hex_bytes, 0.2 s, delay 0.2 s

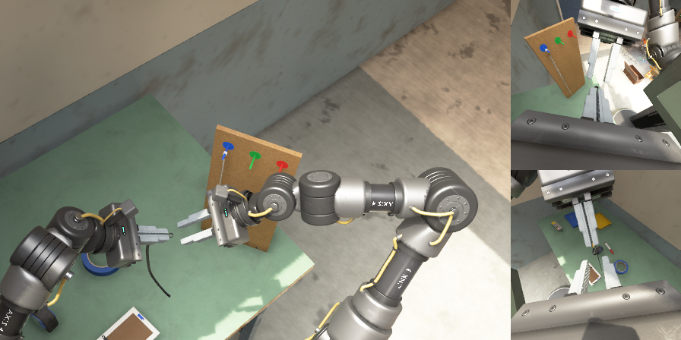R 27 1180 586, -78 61 -11, -26 -17 95, 24. L -22 1173 572, 75 57 32, 27 18 -95, 2. Base. Camera 1698, 12 84 53, 99 -14 0

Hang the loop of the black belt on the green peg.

800800800800800800C7C800800800800800800FF8800800800
